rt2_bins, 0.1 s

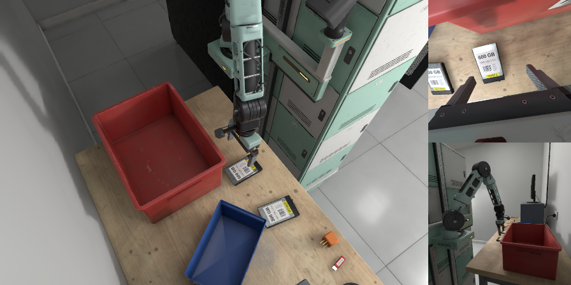R 436 218 99, 8 -1 -100, 0 -100 1, 110. Camera 763 626 1001, -25 -46 -85, -85 52 -3

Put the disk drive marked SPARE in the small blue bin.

0 124 134 117 129 127 127 0
